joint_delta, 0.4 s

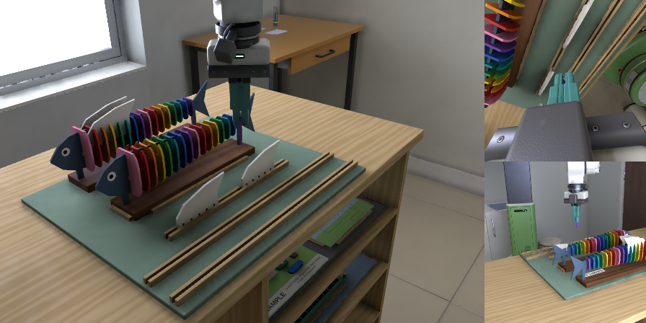R joints -92 82 113 98 -78 -69 19, 649 285 966, 0 0 -100, -49 -87 0, 3. Torso joints 583. Camera 25 604 1259, 78 -40 -48, -47 -88 -2

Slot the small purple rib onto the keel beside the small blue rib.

R607471455416499472307497
